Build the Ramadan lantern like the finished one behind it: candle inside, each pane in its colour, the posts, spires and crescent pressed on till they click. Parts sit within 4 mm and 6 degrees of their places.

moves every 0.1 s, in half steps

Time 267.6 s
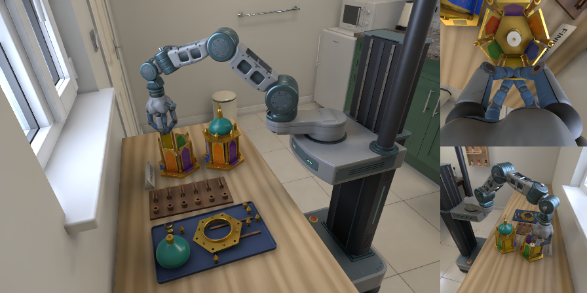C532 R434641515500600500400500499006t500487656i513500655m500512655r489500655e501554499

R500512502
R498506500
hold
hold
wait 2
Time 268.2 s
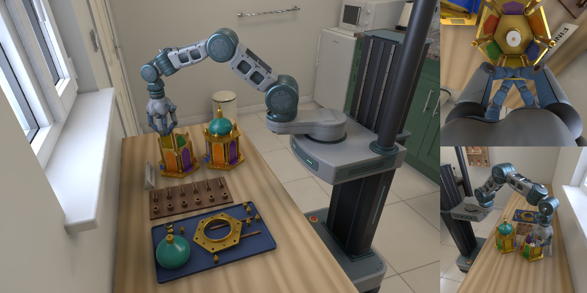C532 R434642515500600500400500499006t500487656i513500655m500512655r489500655e501555499

R500500500500498500500
R500504502500496500500
R500508502
R502510500
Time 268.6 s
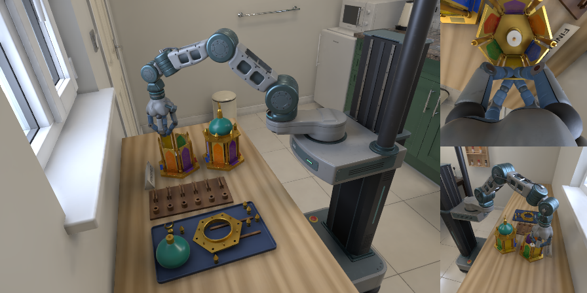C532 R434643515500600500400500497006t500487656i513500655m500512655r489500655e501555500

R502510500
R500510500
R500512500
R500512500
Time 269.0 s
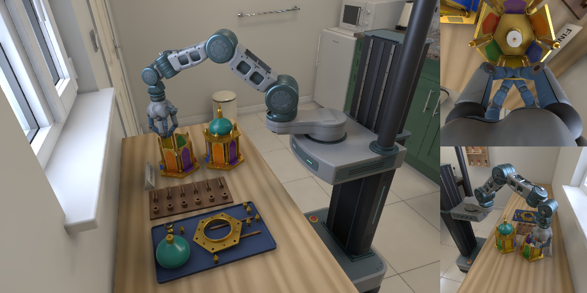C532 R434646515500600500400500497006t500487656i513500655m500512655r489500655e500556500

R500510500
R500510500
R500512500
R500512500
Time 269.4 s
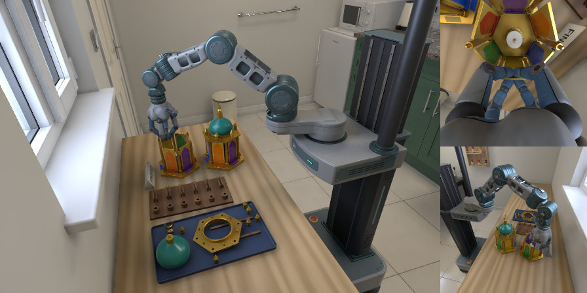C532 R434648515500600500400500497006t500487656i513500655m500512655r489500655e500557500

R500508500
R502506500
R502506500
R500500500
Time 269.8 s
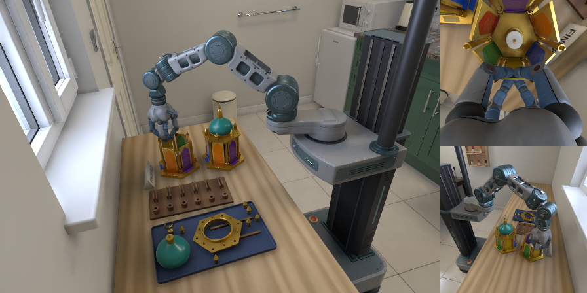C532 R434649515500600500400500497006t500487656i513500655m500512655r489500655e499557500

hold
hold
Ri481501489r522501487
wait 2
Rt500510495i483501491m500484491r519501489
Rt500504498i493500497m500493497r508500496
Rt500499500i501500500m500501500r499500500
Rt500497500i503500500m500503500r497500500
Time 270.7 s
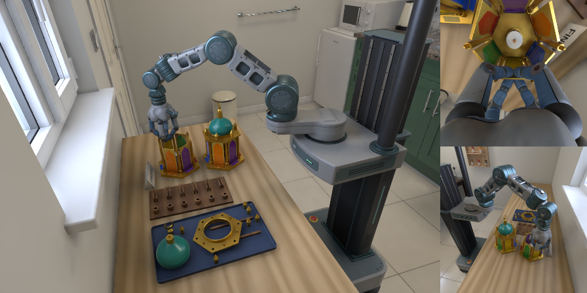C532 R434649515500600500400500497009t500485656i514500656m500513656r488500656e499557500

Rt500496500i505500500m500505500r495500500
Rt500490500i510500500m500511500r488500500
Rt500489501i512500501m500512501r487500501
Rt500492501i508500501m500509501r490500501
